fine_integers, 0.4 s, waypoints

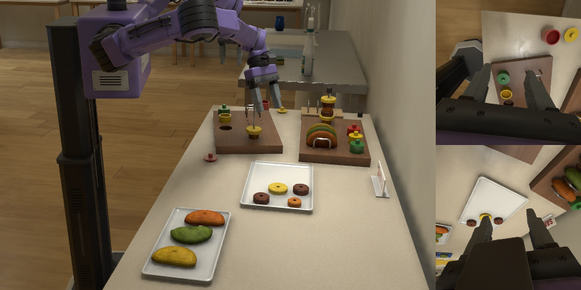R 524 -165 178, 23 -34 -91, 84 54 1, 60. L 426 275 217, 1 4 -100, 95 -30 0, 56. Base. Camera 339 -1600 649, 2 92 -39, 100 -2 1
52385,-16486,17789,13193,24140,-2772,5968,42623,27479,21718,-25089,-18435,-546,5593,0,0,0

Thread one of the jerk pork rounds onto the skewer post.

56966,-32329,11361,8554,25829,-1825,5968,42580,27645,21658,-25089,-18438,-541,5593,14,0,-5
